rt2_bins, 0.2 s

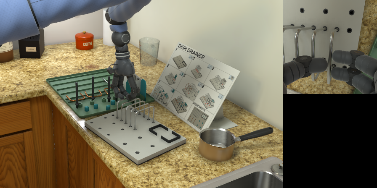R 711 -273 101, -5 -18 -98, 23 95 -19, 6, tips 0 -15 157, 15 13 159, -15 13 159. Base. Camera -488 -1189 839, 74 52 -43, 59 -81 4

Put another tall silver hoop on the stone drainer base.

0 129 129 140 128 128 128 230 128 126 129 128 130 129 128 130 129 128 128 128
